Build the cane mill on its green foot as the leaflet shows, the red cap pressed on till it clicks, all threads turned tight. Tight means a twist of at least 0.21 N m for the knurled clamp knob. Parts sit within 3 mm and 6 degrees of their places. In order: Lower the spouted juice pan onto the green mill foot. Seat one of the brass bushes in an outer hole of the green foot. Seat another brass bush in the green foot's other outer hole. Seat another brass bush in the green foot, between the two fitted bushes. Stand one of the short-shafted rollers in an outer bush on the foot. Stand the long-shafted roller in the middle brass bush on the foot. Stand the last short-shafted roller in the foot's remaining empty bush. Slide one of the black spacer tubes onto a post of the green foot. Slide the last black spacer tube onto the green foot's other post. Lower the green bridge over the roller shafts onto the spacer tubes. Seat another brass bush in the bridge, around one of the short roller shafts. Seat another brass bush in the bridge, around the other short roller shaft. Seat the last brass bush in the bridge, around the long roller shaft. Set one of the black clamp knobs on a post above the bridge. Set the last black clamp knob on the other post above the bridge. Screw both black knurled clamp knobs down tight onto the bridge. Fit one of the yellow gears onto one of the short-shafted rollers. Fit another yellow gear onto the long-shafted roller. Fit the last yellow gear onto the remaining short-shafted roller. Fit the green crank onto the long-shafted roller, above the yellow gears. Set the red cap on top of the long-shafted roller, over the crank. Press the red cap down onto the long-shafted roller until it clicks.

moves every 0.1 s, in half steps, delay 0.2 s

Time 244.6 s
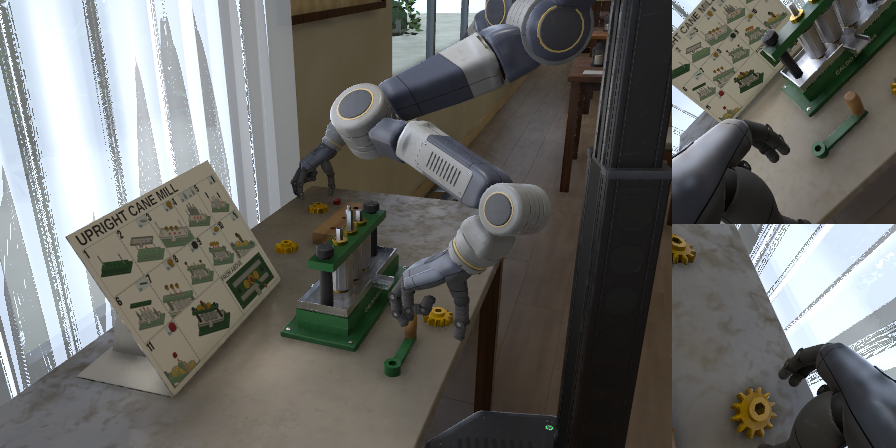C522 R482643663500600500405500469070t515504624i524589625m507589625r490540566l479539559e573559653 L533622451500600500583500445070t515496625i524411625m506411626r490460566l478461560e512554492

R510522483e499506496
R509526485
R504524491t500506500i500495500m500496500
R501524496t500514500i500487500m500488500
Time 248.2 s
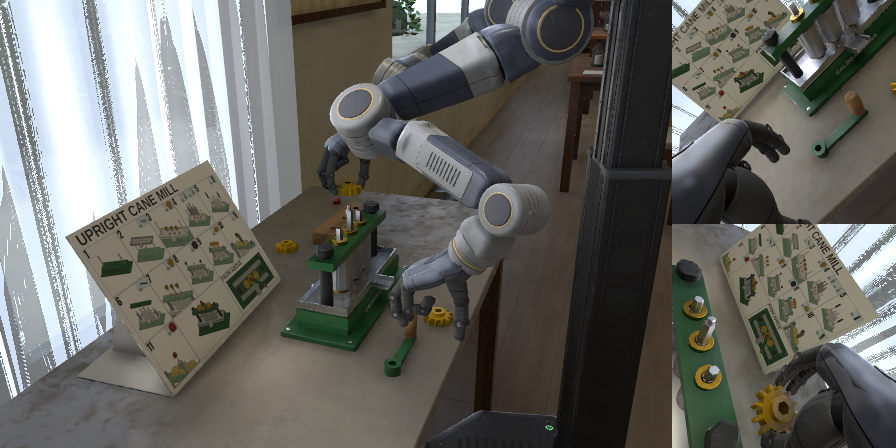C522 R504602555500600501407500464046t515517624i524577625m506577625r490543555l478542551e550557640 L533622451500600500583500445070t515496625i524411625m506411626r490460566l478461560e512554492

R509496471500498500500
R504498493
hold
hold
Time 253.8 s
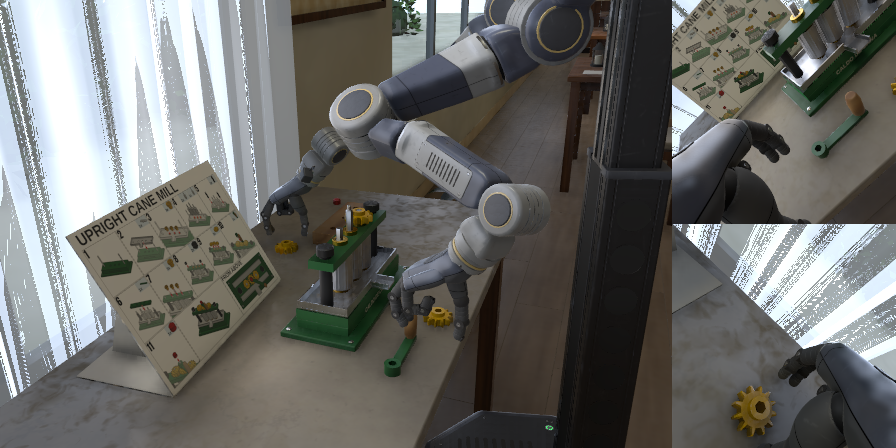C522 R466643597500600500403500525070t515504625i524589626m506589625r490540566l479539559e555569634 L533622451500600500583500445070t515496625i524411625m506411626r490460566l478461560e512554492

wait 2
R499498498
hold
R502498499
hold
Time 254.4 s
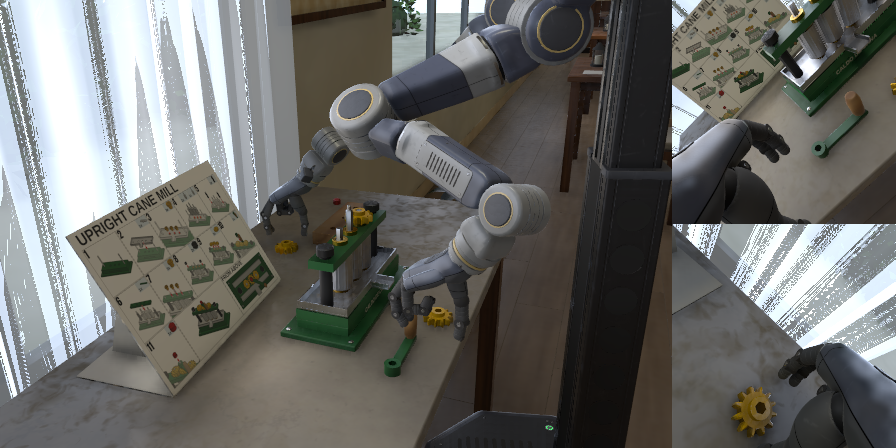C522 R466643597500600500403500525070t515504625i524589626m506589625r490540566l479539559e554569634 L533622451500600500583500445070t515496625i524411625m506411626r490460566l478461560e512554492

hold
R500512492
R498524484
R499526488
R500524494t500504500i500496500m500496500
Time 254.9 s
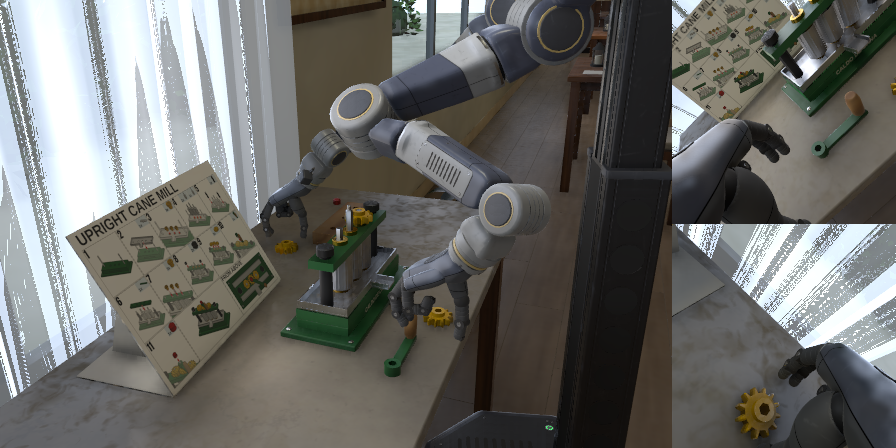C522 R466645595500600500403500525070t515504625i524589626m506589625r490540566l479539559e553570632 L533622451500600500583500445070t515496625i524411625m506411626r490460566l478461560e512554492

R501524498t500511500i500489500m500488500
R504522499t500511500i500489500m500488500
R502512501t500511500i500488500m500488500
Rt500510500i500495500m500500499
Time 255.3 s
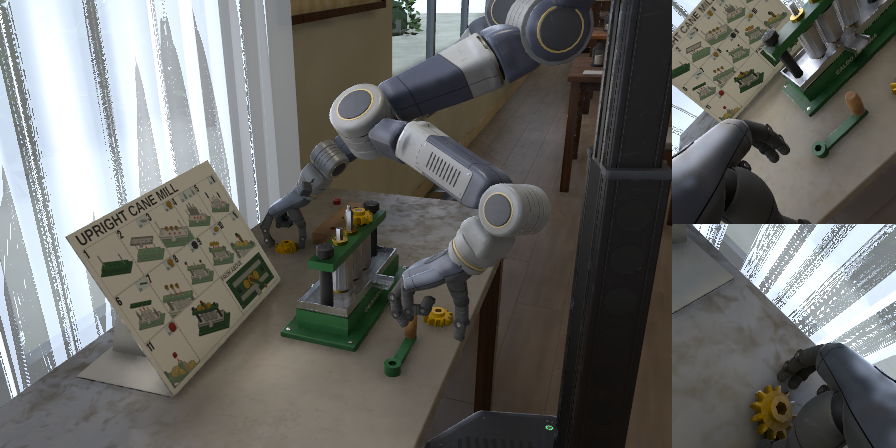C522 R466651594500600500403500525053t515512625i524581626m506580625r490540566l479539559e553571629 L533622451500600500583500445070t515496625i524411625m506411626r490460566l478461560e512554492

Rt500502500i500499500m500499500
Rt500511498i499496499m500495498r500501498l500500498
Rt501519496i499490498m500489497r500500497
Rt502521496i499489498m500488497l501500497
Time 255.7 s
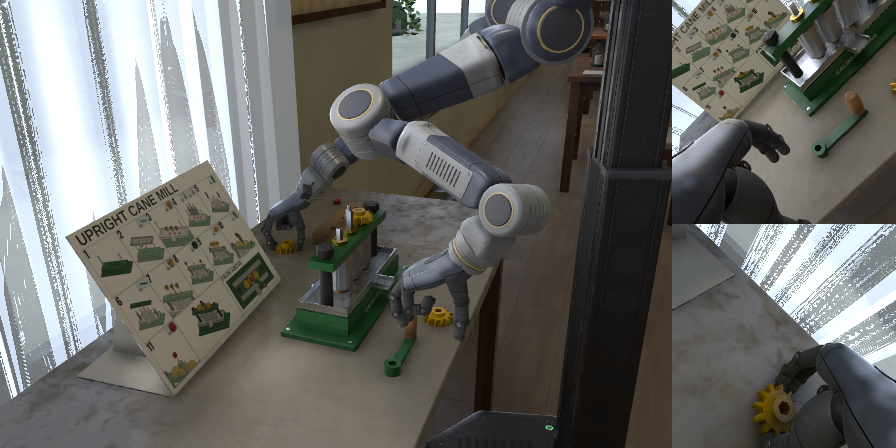C522 R466651595500600500403500525049t515515625i524579626m506579625r490540566l479539559e553571629 L533622451500600500583500445070t515496625i524411625m506411626r490460566l478461560e512554492

R502494499t502523495i499487498m500486497r500500497
R507474494500498500500r500500497l501501498e497488513
R511448487500496500500i498487498l500500498e499484521
R524434467500492500500r500500497l500500498e504486522
R537430445500490500500e504490515
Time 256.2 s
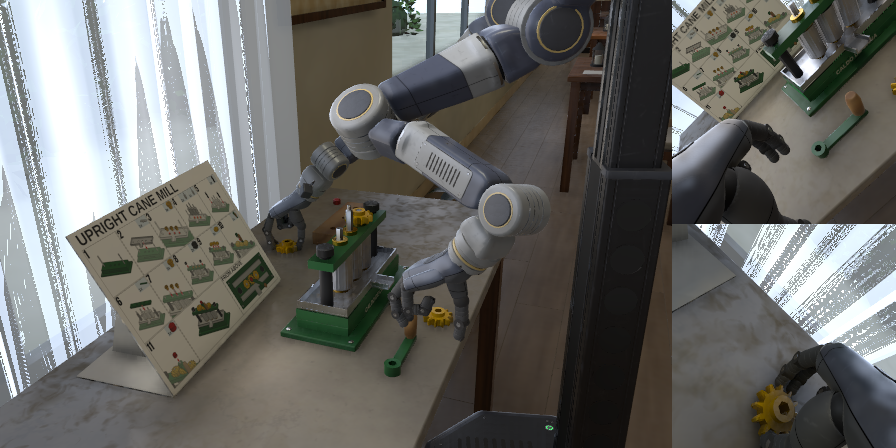C522 R466649594500600500403500525046t515516624i524577625m506577625r490540562l479540556e553571630 L533622451500600500583500445070t515496625i524411625m506411626r490460566l478461560e512554492

R543430435500488500500m500488497r500501497l500501498e501492510
R543430433500488500500e495490505
R544432433500488500500e488490501
R544434431500488500500i499488498r499501498l500501498e482490496
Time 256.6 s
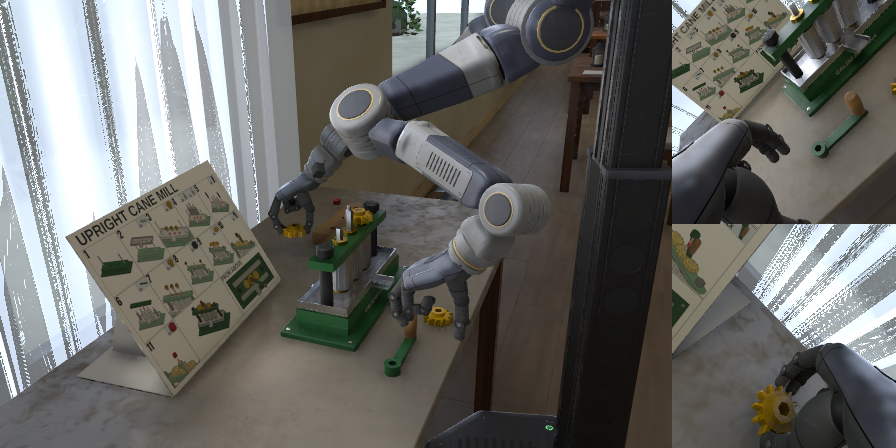C522 R474633582500600500401500517046t515516624i524576625m506576625r490541559l479540553e554568634 L533622451500600500583500445070t515496625i524411625m506411626r490460566l478461560e512554491

R544434433500488500500e479488491
R544432433500488500500e476486488
R546434432499488498500r500502499e471486483
R546434432499486498500e467486476
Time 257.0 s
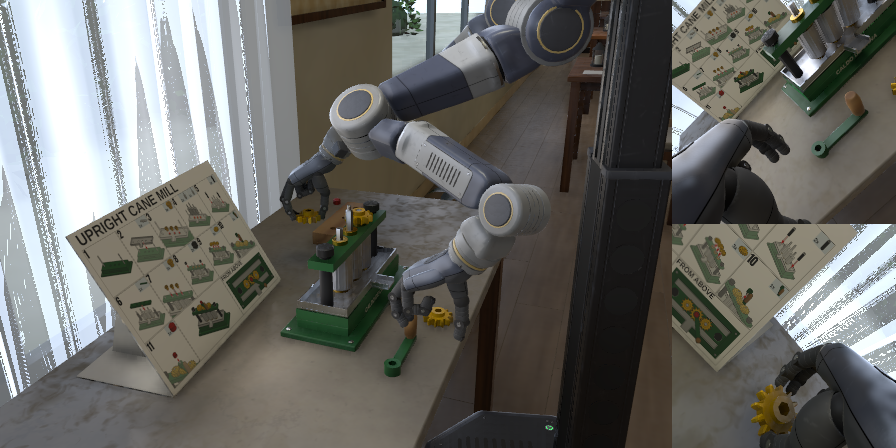C522 R482620569499600500400499509046t515516624i524576625m507576625r490541557l478541552e551566634 L533622451500600500583500445070t515496625i524411625m506411626r490460566l478461560e512554492

R546436430500486500500e463486470
R545442428500488500500e461486463
R547448428500488500500e460486457
R548452430500486500500e463486454
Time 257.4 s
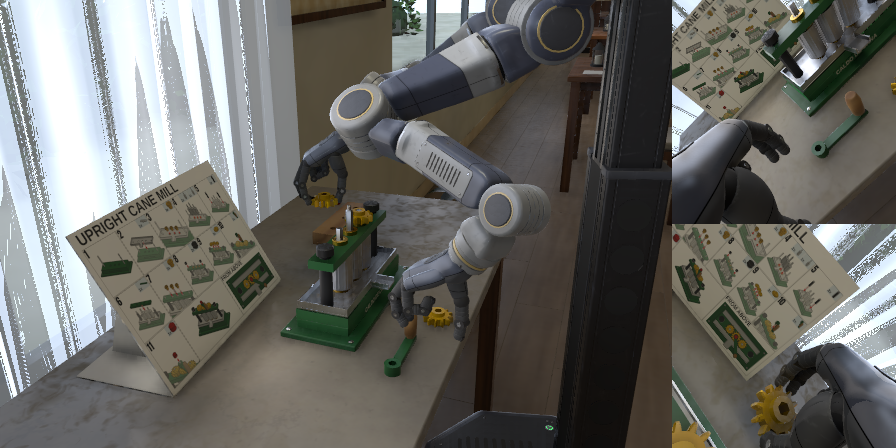C522 R493605552500600500400500498046t515516624i524576625m507576625r490543556l478542551e542563626 L533622451500600500583500445070t515496625i524411625m506411626r490460566l478461560e512554492

R541462442499488498500e470490458
R529474459500492500500e479492468
R517486479e490496484
Re497498497
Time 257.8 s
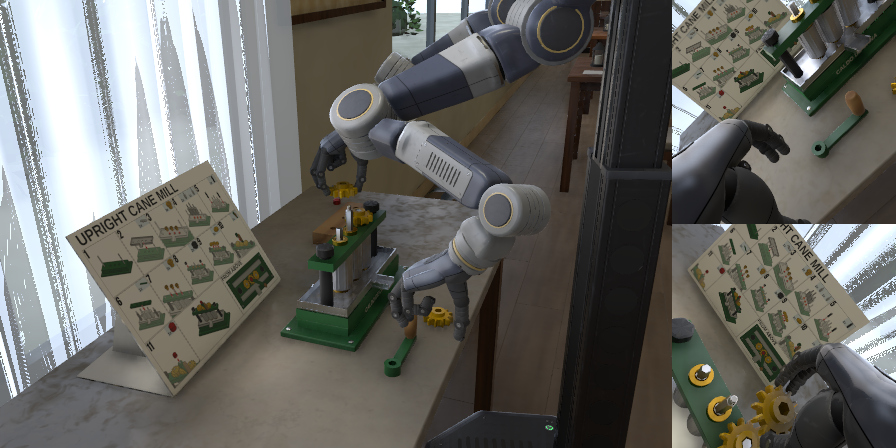C522 R502596538500600500401500489046t515516624i524576625m507576625r490543556l478542551e536560617 L533622451500600500583500445070t515496625i524411625m506411626r490460566l478461560e512554492

hold
hold
hold
hold
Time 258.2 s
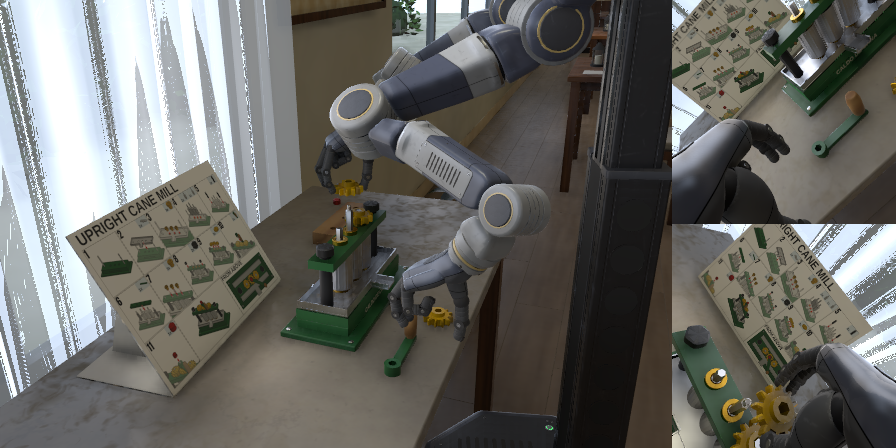C522 R503595536500600500401500488046t515516624i524576625m507576625r490543556l478542551e535560616 L533622451500600500583500445070t515496625i524411625m506411626r490460566l478461560e512554492

hold
R503498503
hold
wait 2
R503502487
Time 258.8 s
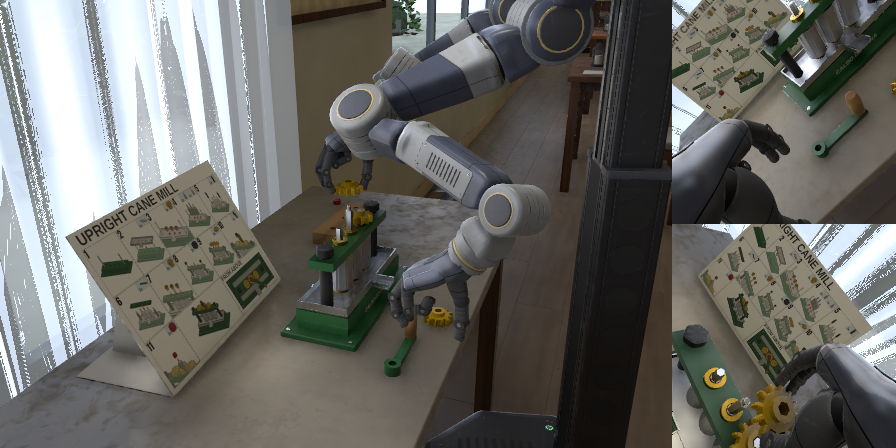C522 R503595536500600500401500488046t515516624i524576625m507576625r490543556l478542551e535560616 L533622451500600500583500445070t515496625i524411625m506411626r490460566l478461560e512554492

R502506475500498500500
R503508470
R503508472500498500500
R504510482
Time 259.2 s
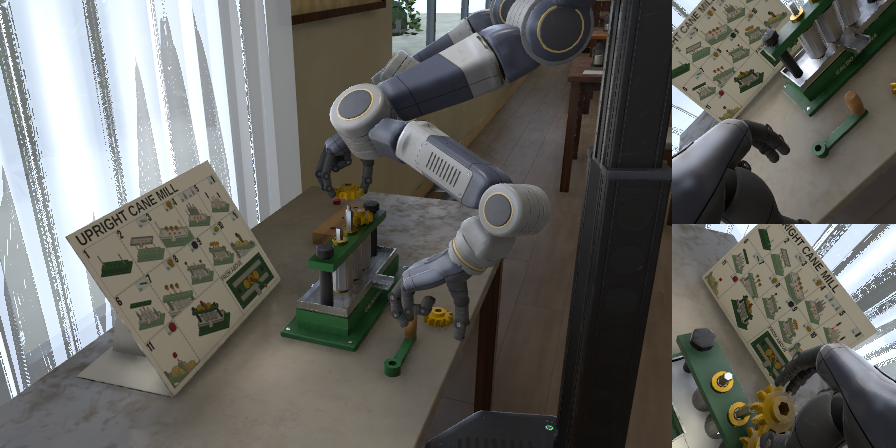C522 R503596532500600501401500487046t515516624i524576625m507576625r490543556l478542551e534561612 L533622451500600500583500445070t515496625i524411625m506411626r490460566l478461560e512554492

R502514493
R502516499
R503516503
R503514503e501500504
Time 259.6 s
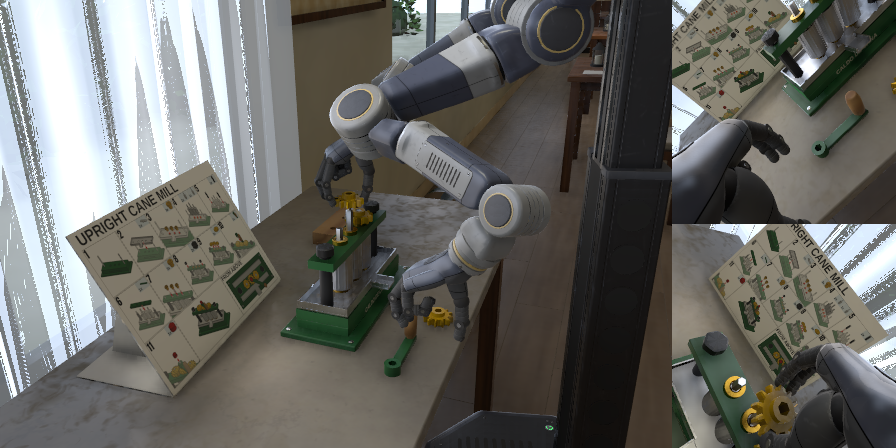C522 R503599529500600501401500486046t515516624i524576625m507576625r490543556l478542551e534561610 L533622451500600500583500445070t515496625i524411625m506411626r490460566l478461560e512554492

R502514501
hold
R502500501
R502498501
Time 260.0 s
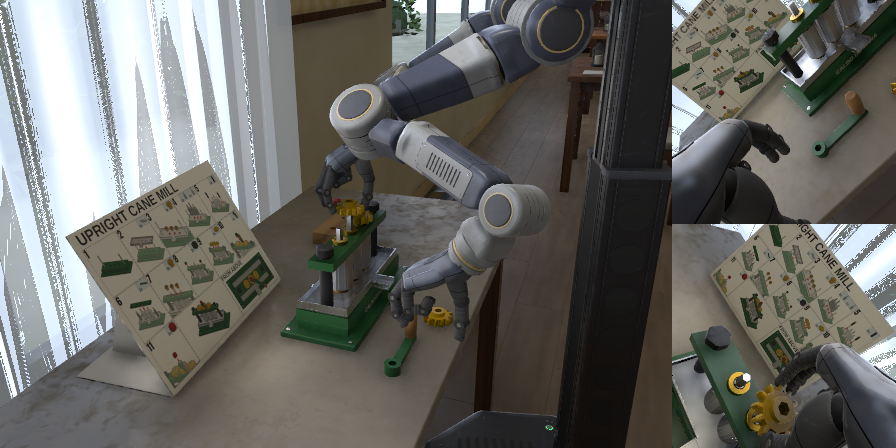C522 R503603529500600501401500486046t515516624i524576625m507576625r490543556l478542551e535562611 L533622451500600500583500445070t515496625i524411625m506411626r490460566l478461560e512554492

hold
R502500501
R502516501
R502532501
R502534501
R502526501t502518497i499491499m499491498
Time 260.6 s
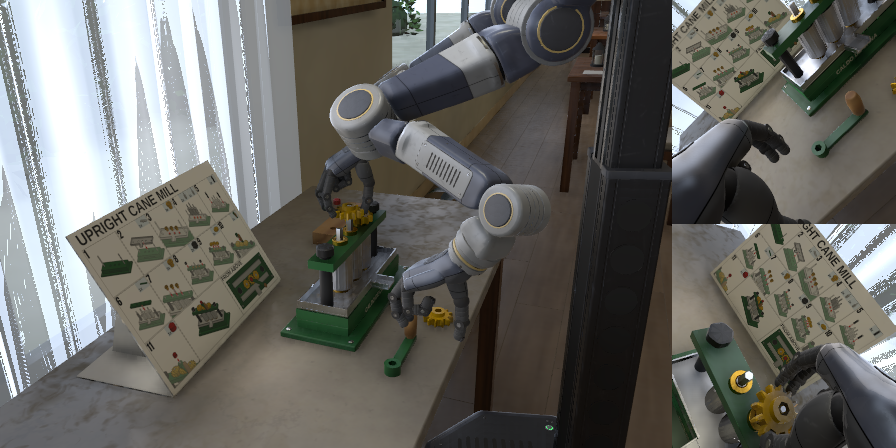C522 R503607529500600501401500486046t515516624i524576625m507576625r490543556l478542551e536564611 L533622451500600500583500445070t515496625i524411625m506411626r490460566l478461560e512554492

R502520501t501506500i499497500m500497500
R502514501t500499500i500501500m500501500
R502506501t499498500i500502500m501502500
Rt500497500i500503500m500503500
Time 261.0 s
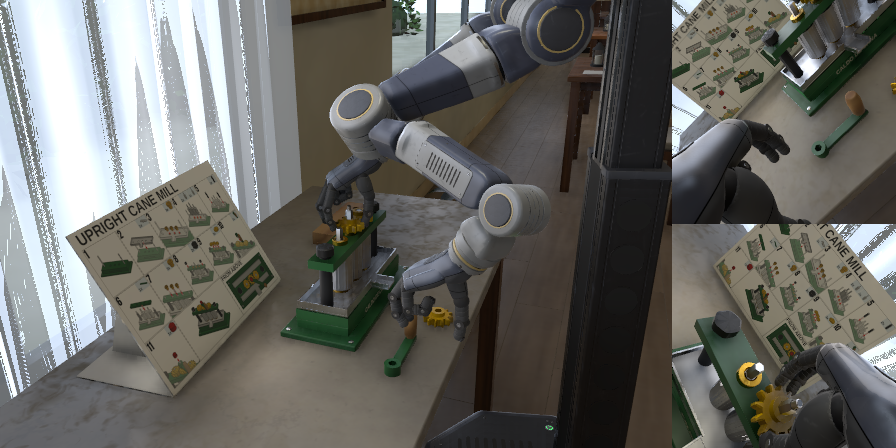C522 R503612529500600500401500486048t516514625i524577626m506577625r490543556l478542551e538566611 L533622451500600500583500445070t515496625i524411625m506411626r490460566l478461560e512554492

Rt500496500i500504500m500504500
Rt500494500i500507500m500507500r500498504l500500503
Ri500505500r500499503l500499503
Rt500498500r500498507l501498506
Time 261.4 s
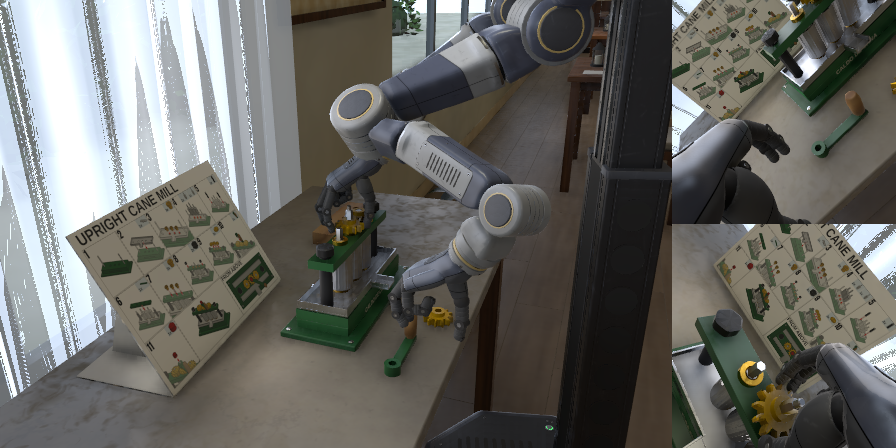C522 R503612529500600500401500486057t515510625i524582625m506582625r490543556l478542551e538566611 L533622451500600500583500445070t515496625i524411625m506411626r490460566l478461560e512554492

Rm500501500r500500504 L501496496500498500500t500496500i500507500m500506500
Rr500500504l500500503 L498488476500492500500t500490500i500513500m500512500e494488477
R502490501r500500502l500500502 L496480453500484500500e491482459
R502464501r500500502l500500502e485482500 L491472434500478500500t500491499i500505500m500505499e493480448
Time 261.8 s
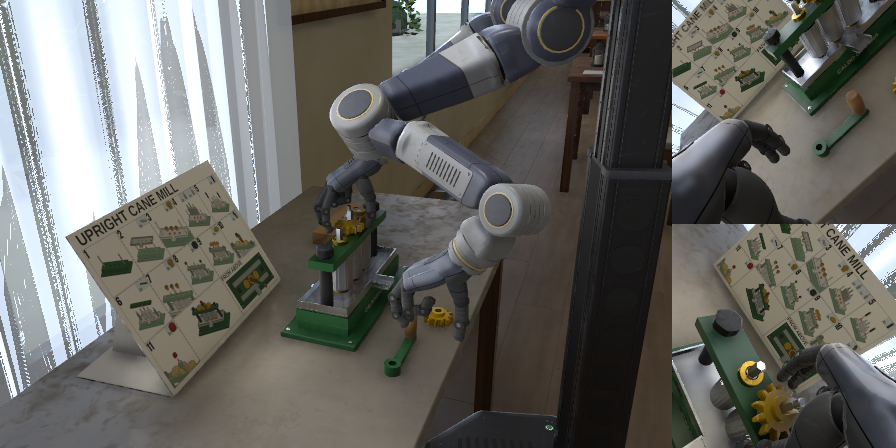C522 R503612529500600500401500486062t515508624i524585625m507586625r490541563l479540557e538566611 L533621449500600500585500447061t515492625i524417625m506416626r490460566l478461560e511553489

R508438498500502500500t500496500i499505500m500504500e478474493 L490468422500474500500t500501499m500501499e495476441
R528422489500504500500r500500502e476476477 L488464416500472500500t500489498i499507499m500507498r500500499l500500499e497472441
R554428478500508500500r500499501l500499501e479484458 L489464418500472500500t500497500i500502500m500503500r500500501l501500500e498470445
R577462470500512500500i500501500r500499501e489500441 L490466420498472501500t500488499i499506499m500505499r500500499l501500499e499468449
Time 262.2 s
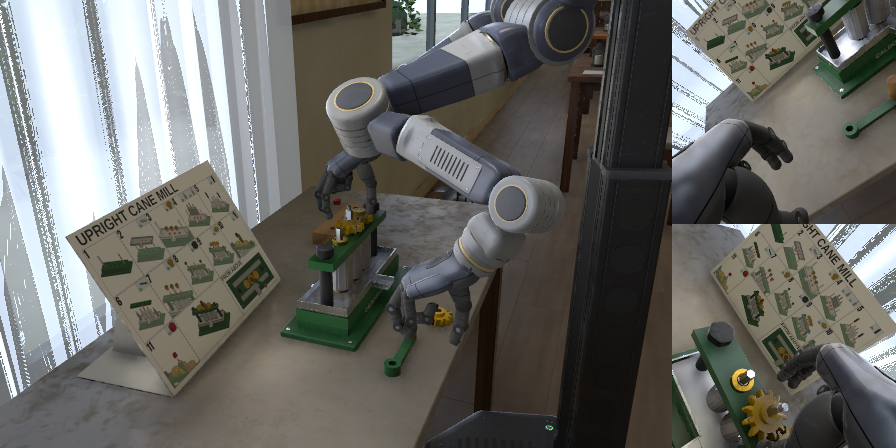C522 R506601528500600500401500488068t515506625i524588626m507588625r490541565l478540559e534562609 L530615432500600501593500464048t515485624i524423625m506423625r490460566l478461560e510548476

R588504465500514500500e502518435 L492468428498474501500t500501501i500498501m500499501r500500501l501500500e501470456
R583546468500512500500e517532446 L493474442500480500500e502478467
R570576474500510500500l501500500e527538460 L496480462500486500500e503484479
R557590479500508500500e532540471 L500490484
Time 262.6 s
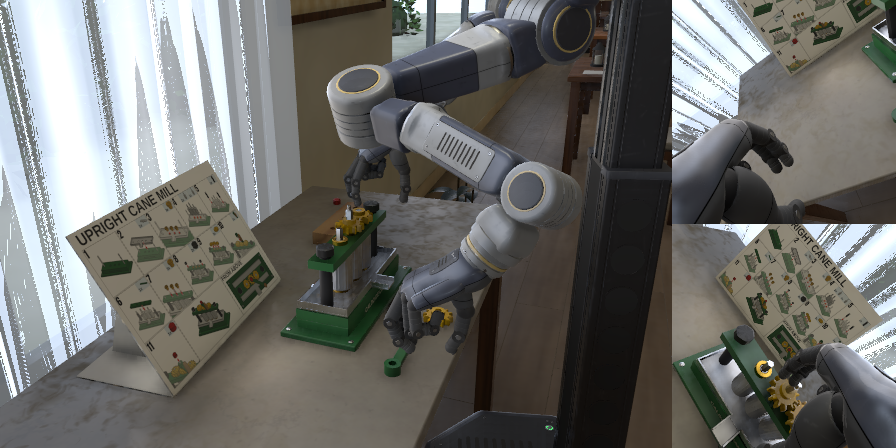C522 R523600521500600500400500497070t515504625i523589626m507589625r490540566l478539560e534565597 L528608416500600501598500482039t515479624i524425626m506425625r490460566l479461559e511542466

R553592480500506500500e533538475 L501496498
R551594481500506500500e535536474
R549596481500506500500e535534474
R549594481500506500500e537532474
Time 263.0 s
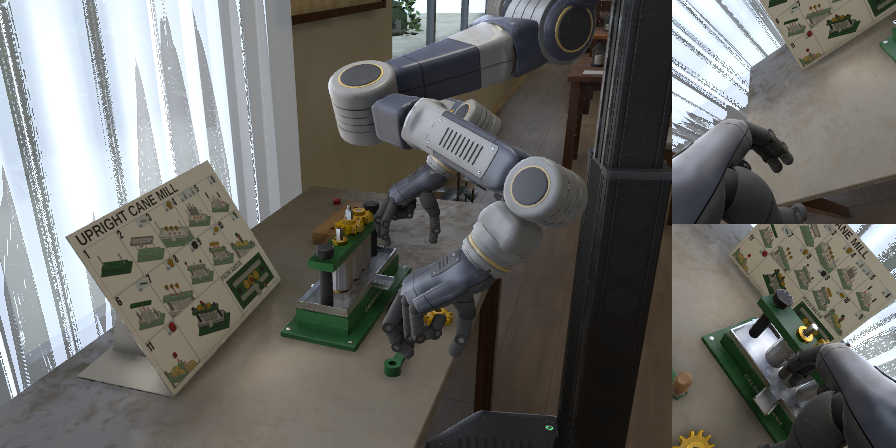C522 R533618516500600500400500502070t515504625i524589626m507589625r490540566l479539560e540572592 L527607414500600501599500485041t515481625i524425626m506425625r490460566l479461559e511541465

R545586484498506501500e534528472
R536570487498506501500e527520476
R525550492
R514524496
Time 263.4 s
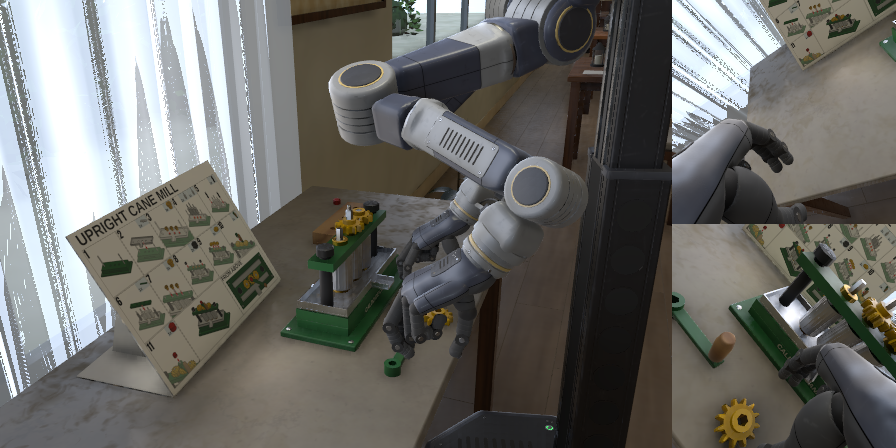C522 R542638512500600500400500507070t515504625i524589626m507589625r490540566l479539560e548579586 L528607414500600500599500485041t515481625i524425626m506425625r490460566l479461559e511541465

hold
hold
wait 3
L503498503
hold
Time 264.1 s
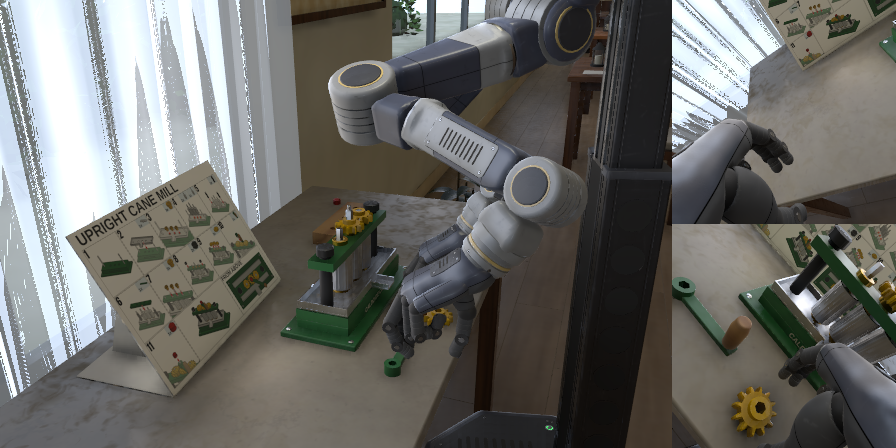C522 R545643511500600500400500508070t515504625i524589626m507589625r490540566l479539560e550581584 L528607414500600500599500485041t515481625i524425626m506425625r490460566l479461559e511542465

hold
R500512494
R500524484
R501528487
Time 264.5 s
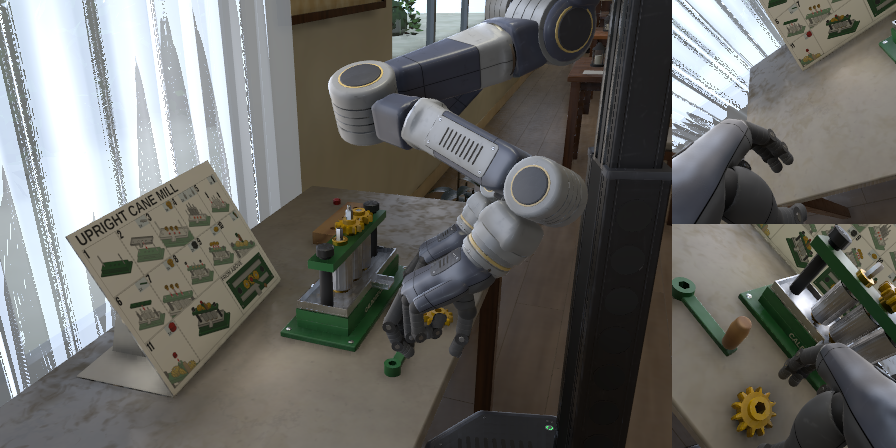C522 R544644510500600500400500508070t515504625i524589626m507589625r490540566l479539560e551581583 L528607414500600500599500485041t515481625i524425626m506425625r490460566l479461559e511542465

R503526495500498500500t500504500i500496500m500496500
R502524499t500512500i500489500m500488500
R502522501i500489500
Rt500511500i500489500m500488500
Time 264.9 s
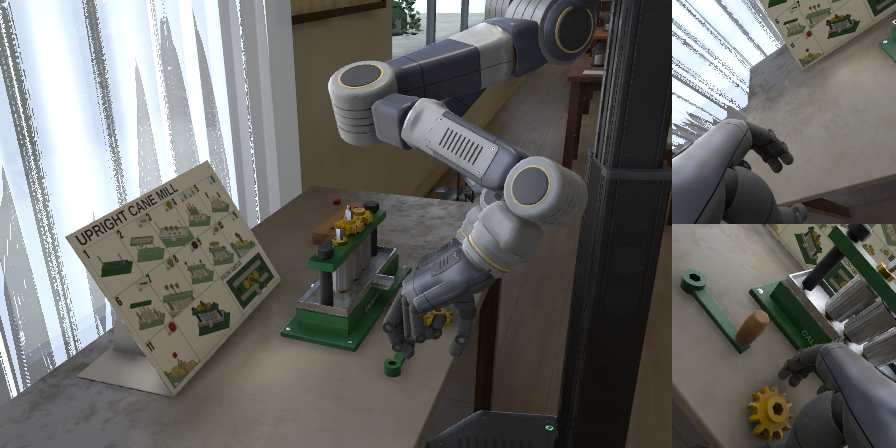C522 R544650508500600500400500507062t515508625i524585626m507585625r490540566l479539560e552582581 L528607414500600500599500485041t515481625i524425626m506425625r490460566l479461559e511542465

R502502501t500509500i500497500m500499500
Rt500505499i500498499m500497499r500500499l500500499
Rt501515498i499494499m499494498r500500497l500500497
R501500502t502520496i499489498m499489497l501500497
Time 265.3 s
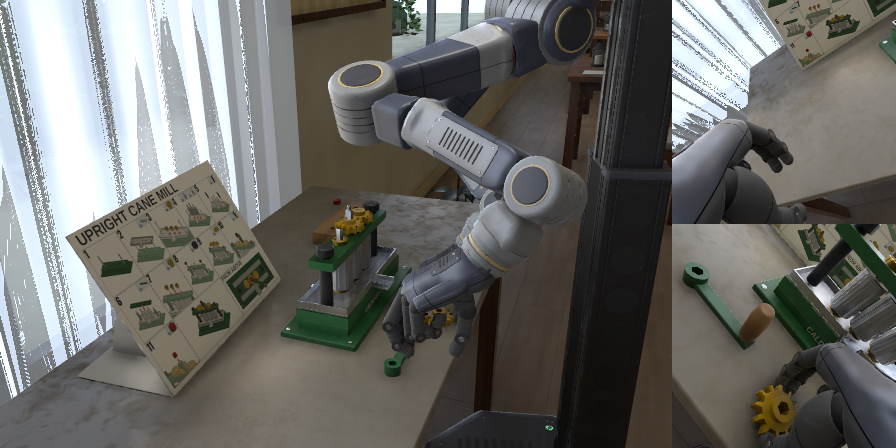C522 R544651508500600500400500507049t515515625i524579626m507579626r490540566l479539560e553582580 L528607414500600500599500485041t515481625i524425626m506425625r490460566l479461559e511542465

Rt501520496r500500497
R501494502t501522495i499487498m500487497r500500497l501501497
R497472503m500487497e488490501
R491446504r500500497e479486507
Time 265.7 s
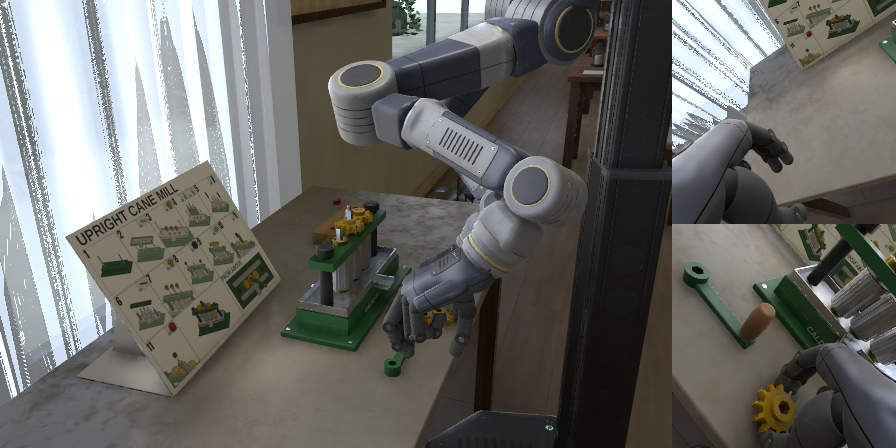C522 R544651508500600500400500507046t516517624i524578625m506577625r490540562l479539556e553582581 L528607414500600500599500485041t515481625i524425626m506425625r490460566l479461559e511542465

R478424510500502500500t501523495r500500497l500500498e473482515
R463410516e468478521
R455406518500502500500r500501497l500500498e466474521
R453406518500502500500e466474519
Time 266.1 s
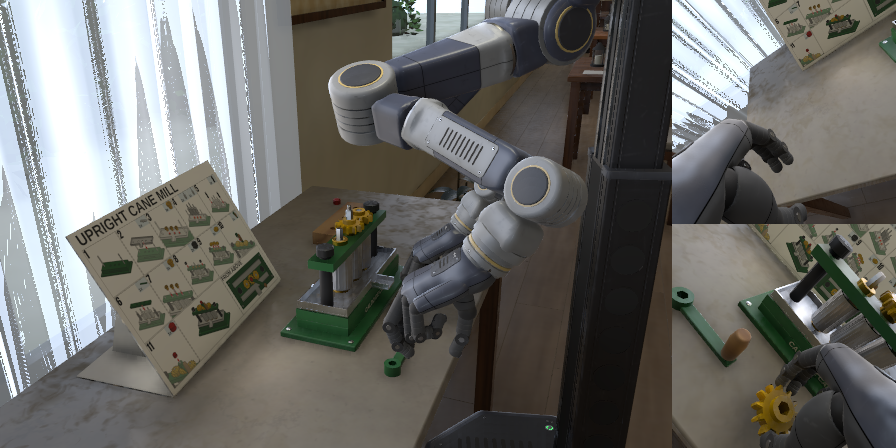C522 R540639510500600500400500508046t515516624i524577625m506577625r490540559l479540554e549579583 L528607414500600500599500485041t515481625i524425626m506425625r490460566l479461559e511541465

R453406518500502500500e467472517
R453406518500502500500r499501499l500501499e466468513
R453408518500502500500e468466511
R452410521500502500500e468464511
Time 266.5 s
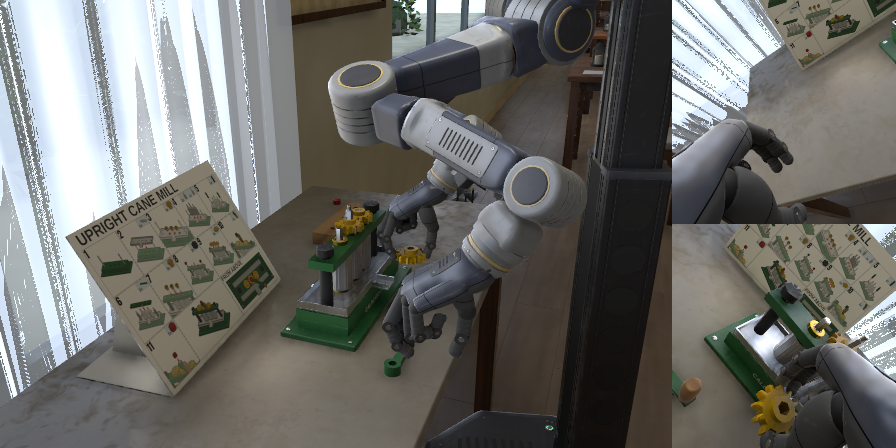C522 R530618514500600500400500509046t515516624i524577625m506577625r490541557l479540552e542574587 L528607414500600500599500485041t515481625i524425626m506425625r490460566l479461559e511542465

R446414522500504500500r500501499l500501499e470462512
R440422524e473462515
R429454529500504500500e480472526
R420488533e488482532
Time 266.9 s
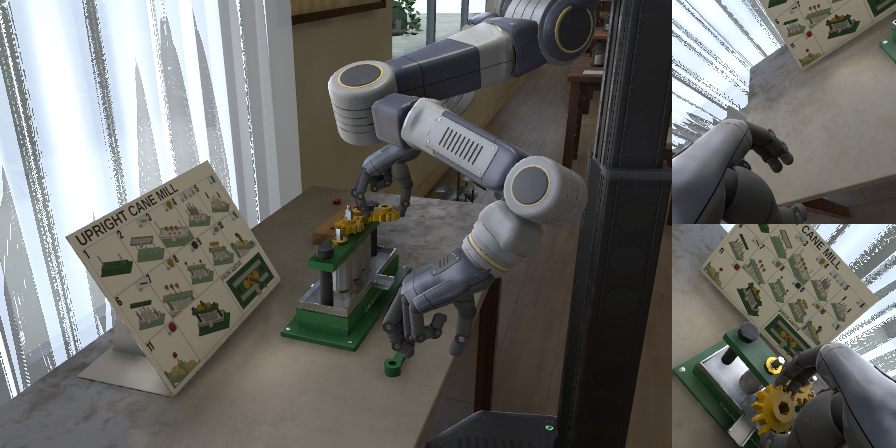C522 R518599518500600500401500512046t515516624i524577625m506577625r490542556l478541551e535566590 L528607414500600500599500485041t515481625i524425626m506425625r490460566l479461559e511542465

R431506528501504502500e495490528
R450508521e499494519
R476504510
R495500503
